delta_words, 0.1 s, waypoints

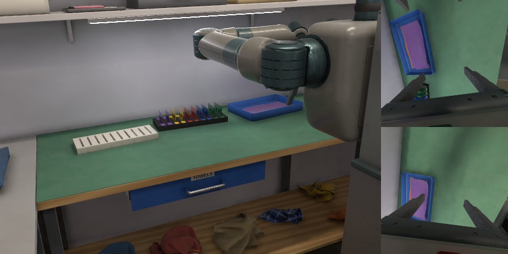R 522 387 1523, -14 95 27, 45 30 -84, 126. L 348 386 1428, -15 95 27, 45 31 -84, 126. Base. Camera 534, -1 34 94, 100 4 0

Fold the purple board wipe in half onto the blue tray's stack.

R right 9 up 4 near 18 tipnear 4 tipright 2 open 1 L right 9 up 4 near 18 tipnear 4 tipright 2 open 2 B500499500
